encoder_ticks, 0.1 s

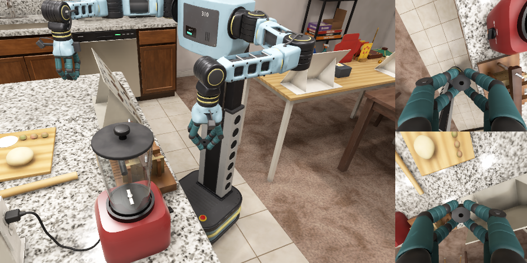R joints 92 19 -84 49 -93 97 -16, 618 -172 293, 0 0 -100, -70 -71 0, 8, tips 19 -12 129, 19 12 130, -19 11 130, -19 -12 130. L joints 90 67 -92 89 -90 88 -19, 499 391 232, 0 0 -100, 76 -65 0, 9, tips 19 13 130, 19 -12 130, -19 -11 130, -19 13 130. Torso joints 893. Base. Camera 1023 826 729, -62 -55 -56, -69 73 5
3100,2264,1092,2601,993,3146,1869,8,19,-12,129,19,12,130,-19,11,130,-19,-12,130,3072,2810,998,3061,1024,3047,1837,9,19,13,130,19,-12,130,-19,-11,130,-19,13,130,893,0,0,2048

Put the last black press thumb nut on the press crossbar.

3109,2180,1091,2529,993,3144,1744,0,18,-10,128,20,6,128,-18,6,128,-18,-4,126,3070,2787,1004,3045,1025,3051,1981,0,18,9,129,20,-6,127,-18,-4,126,-18,5,127,893,0,0,2048
